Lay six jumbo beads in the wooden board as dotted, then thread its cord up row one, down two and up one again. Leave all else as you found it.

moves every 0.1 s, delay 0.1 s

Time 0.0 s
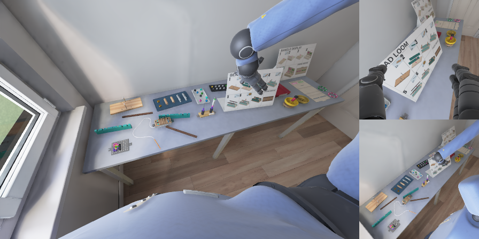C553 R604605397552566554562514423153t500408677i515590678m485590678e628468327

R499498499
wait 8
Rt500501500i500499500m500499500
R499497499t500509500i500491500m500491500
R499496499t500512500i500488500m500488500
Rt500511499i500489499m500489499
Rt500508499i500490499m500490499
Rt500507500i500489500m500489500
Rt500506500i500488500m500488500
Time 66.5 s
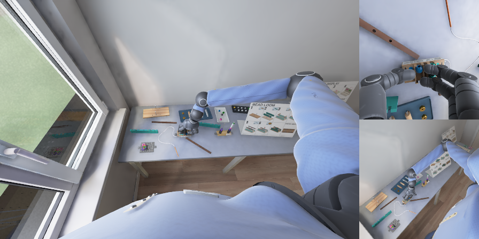C553 R515702369480598507402479508015t500480658i515520661m485514658e633579352

Rt500499500m500505501
Rm500503501
Rt500501500
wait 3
R499493499
R500486499
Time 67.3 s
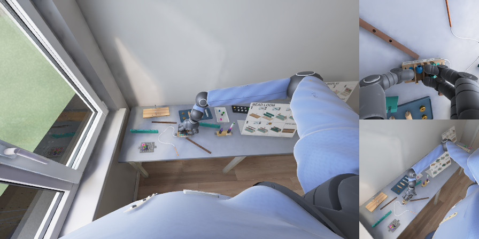C553 R515702369480598507402479508019t500478658i515520661m485519660e633579352

R504478502501500499500
R509473507503501498500
R518471515508502496500e512478497
R529472523511503494500e515478494
R537479530511504494500e519483489
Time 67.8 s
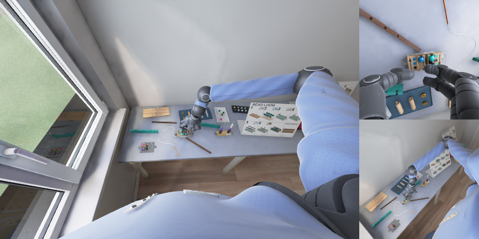C553 R520691373483598513402481508019t500478658i515520661m485519660e637571351

R541486533511503494500e523486486
R543492535510503494500e522490485
R544496535508503494500e523494484
R545498536506502495500e521494483
R544498536505501496500
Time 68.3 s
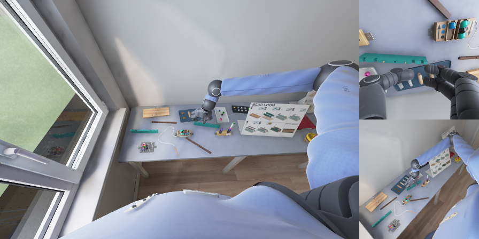C553 R542685391494595531401490512019t500478658i515520661m485519660e647564344

R544498537502501496500
R544499536499501497500
R545498538496501498500e510493491
R546499537494501498500e504494496
R544503537491501499500e497495503
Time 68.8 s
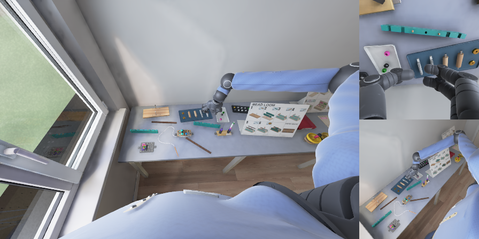C553 R566685412499595531401495513019t500478658i515520661m485519660e656561337

R543509537487501499500
R539516535483500500500
R534524530481500501500e462501532
R526525524483501501500e455502536
R519521518486501500500
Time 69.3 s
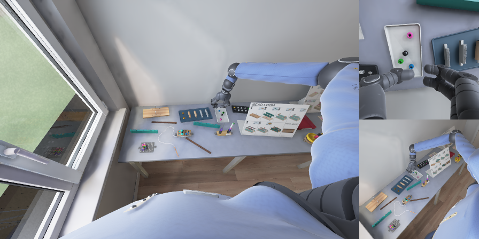C553 R588693430499600505401498514019t500478658i515520661m485519660e647560345

R511518508492500499500
R504514502497500499500
R501507499
hold
hold
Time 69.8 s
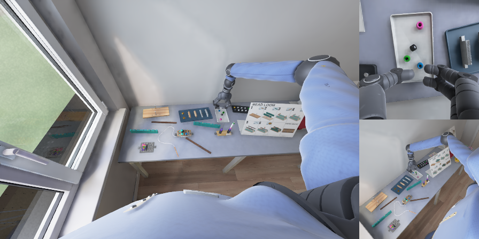C553 R595702434498600491401499515019t500478658i515520661m485519660e634564353

hold
hold
hold
R498502498
R498507498
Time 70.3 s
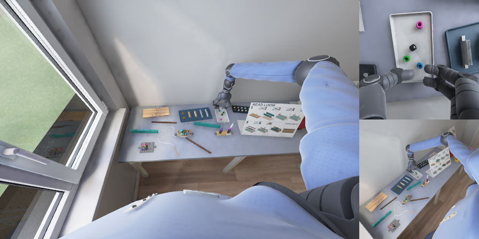C553 R595702434498600491401500515019t500478658i515520661m485519660e634564353

R498510498
R499511498
R499509499
R500507499
R500503499
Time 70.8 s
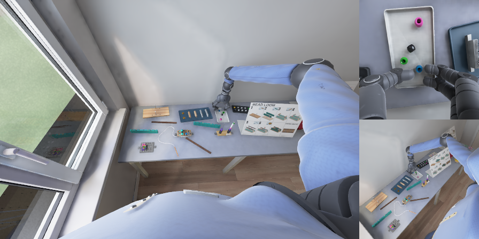C553 R594708434498600491401500515019t500478658i515520661m485519660e633567354

hold
hold
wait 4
Rt500505500i500494499m500496500
hold
Rm500495500
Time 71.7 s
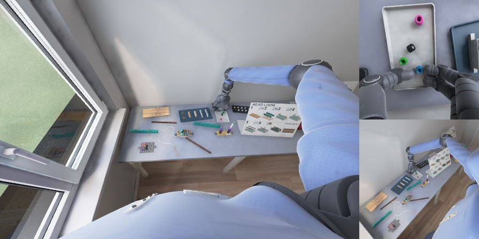C553 R594709434498600491401500515018t500479658i515519660m485519660e633568354

Rt500503500i500497500m500496500
Rt500500499i500499500m500500499
Rt500502498i500498499m500500499
Rt500504497i500496498m500499499
Rm500498499
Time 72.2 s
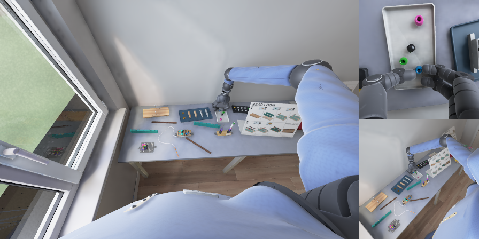C553 R594709434498600491401500515010t500482658i515515660m485515659e633568354

Rt500505498i500495498m500497499
hold
Ri500494498m500498500
hold
Rt500505497i500493497m500499500
R499496499501500499500
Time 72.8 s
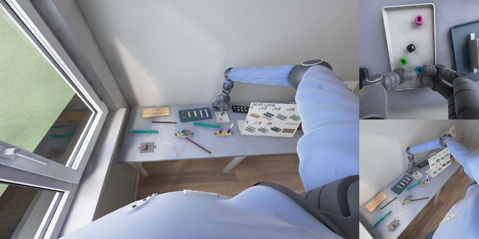C553 R594709434498600491401500515008t500483658i515515661m485511658e633568354

R499492499502501499500
R502489499507502497500
R505491500514505494500
R507492501520508492500e529495480
R507493502524510491500e528498479
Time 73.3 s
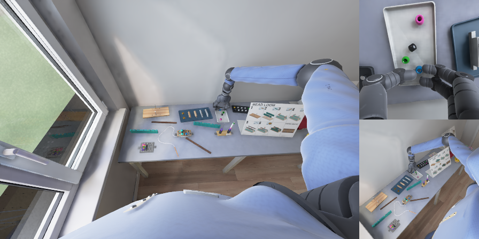C553 R595706434503600501402503519008t500483658i515515661m485511658e639566350

R507494502526510491500e525502480
R506496501526510491500e519505484
R506497500527510490500
R505498501527510490500
R504502499526510490500
